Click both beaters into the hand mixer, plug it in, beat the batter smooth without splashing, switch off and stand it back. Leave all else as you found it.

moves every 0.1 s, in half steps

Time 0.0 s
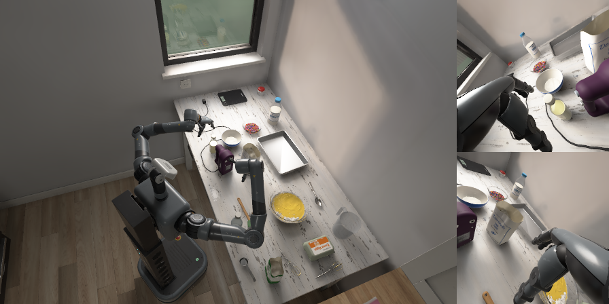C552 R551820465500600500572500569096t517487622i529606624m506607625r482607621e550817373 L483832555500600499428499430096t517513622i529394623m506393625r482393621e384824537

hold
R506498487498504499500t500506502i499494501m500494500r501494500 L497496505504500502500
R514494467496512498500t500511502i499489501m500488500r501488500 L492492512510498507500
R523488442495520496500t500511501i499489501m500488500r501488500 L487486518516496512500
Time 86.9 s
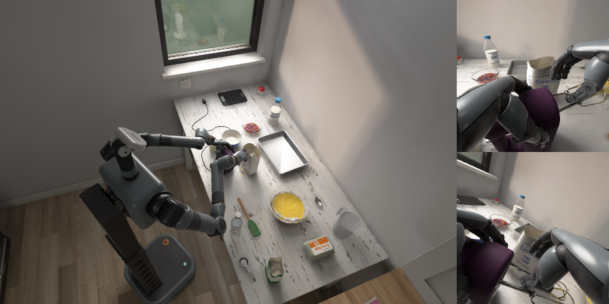C552 R536841506505594533579476557048t517514623i526578624m506579624r485579621e503822388 L518848518536580451419501441081t517500623i528402625m506402624r483408621e391810513

R510494507
hold
Lr500504500
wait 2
R498504495
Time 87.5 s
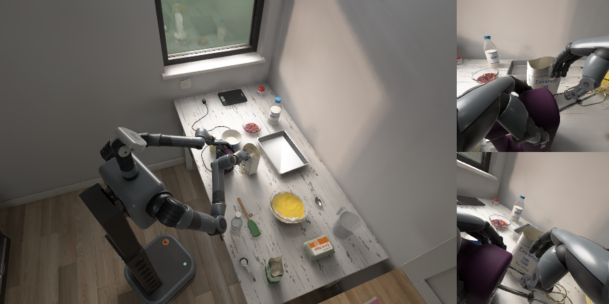C552 R537840506505594533579476557048t517514623i526578624m506579624r485579621e504821389 L518848518536580451419501441081t517500623i528402625m506402624r483408621e391810513

R495506491
R495506491
R494504493
R494504495
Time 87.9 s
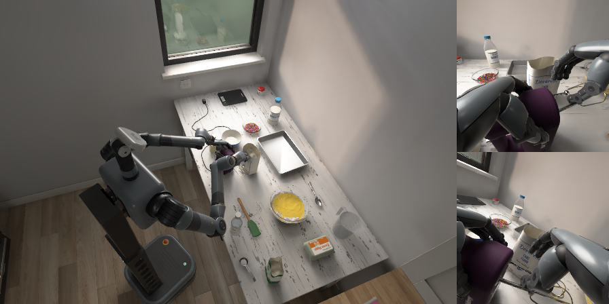C552 R536841504505594533579476557048t517514623i526578624m506579624r485579621e503822387 L518848518536580451419501441081t517500623i528402625m506402624r483408621e391810513

R493504497
R494506495
R495506496
hold
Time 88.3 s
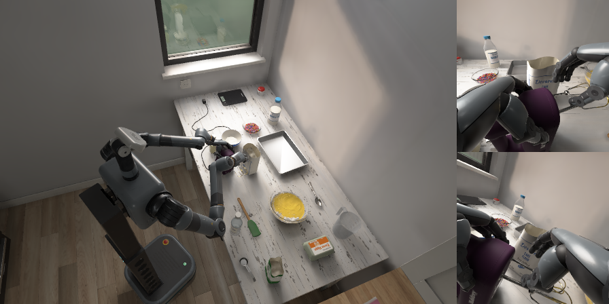C552 R534841503505594533579475557046t517516623i526578624m506579624r485579621e502823385 L518848518536580451419501441081t517500623i528402625m506402624r483408621e391810513

R500504500t499498501
hold
Rt499497501
hold
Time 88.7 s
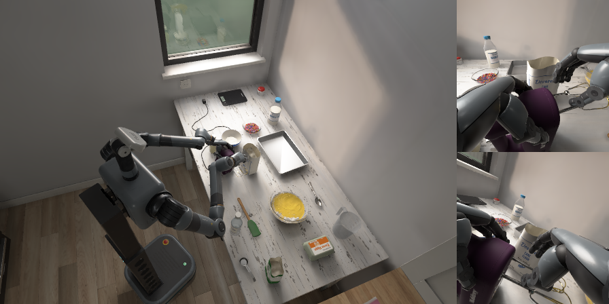C552 R534841503505594533579476557046t517516624i526578624m506579624r485579621e502823385 L518848517536580451419501441081t517500623i528402625m506402624r483408621e391810513

hold
R506498505t499496500
R512494508
R515490509
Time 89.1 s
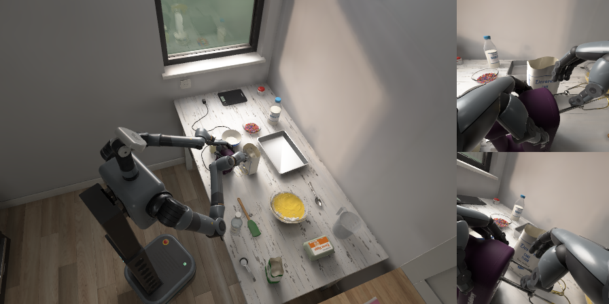C552 R535841504505594533579476557049t516513624i526578624m506579624r485579621e503822386 L518848518536580451419501441081t517500623i528402625m506402624r483408621e391810513

R514488509t500501499
R508492506
hold
hold
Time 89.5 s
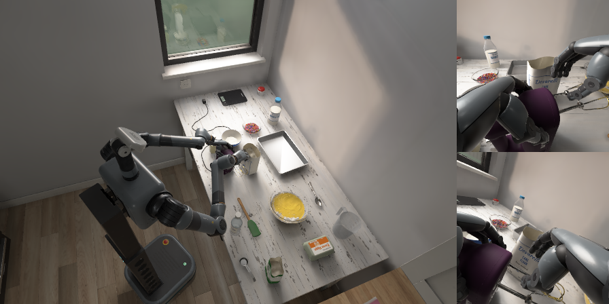C552 R536839505505594533579476557048t516514623i526578624m506579624r485579621e503821388 L518848518536580451419501441081t517500623i528402625m506402624r483408621e391810513

R501478494 Lt503459495i498524501m500514500r500504500
R501454483e518486491 Lt501486500i499508501m500505500r500501500
R508434468495500497500 Lt500501500i500499500m500499500r500499500
R518428453486500496500 Lt500501500i500499500m500499500r500499500
